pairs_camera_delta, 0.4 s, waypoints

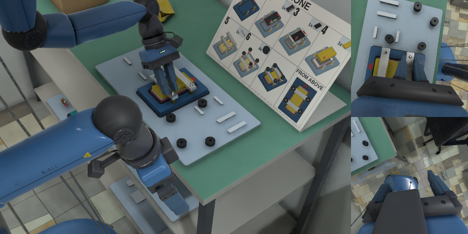R -11 130 848, 34 56 75, 37 65 -66, 94. L -17 -80 1244, 28 90 34, -82 41 -41, 19. Base. Camera 1723, 1 -70 -72

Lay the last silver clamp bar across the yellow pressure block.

R: position x=+0 y=+0 z=+0 | L: position x=+0 y=+0 z=+0 rotation rx=+0.0 ry=-0.3 rz=-0.4 grip=+15 | base forward=+0 left=+0 turn_left=+0.0
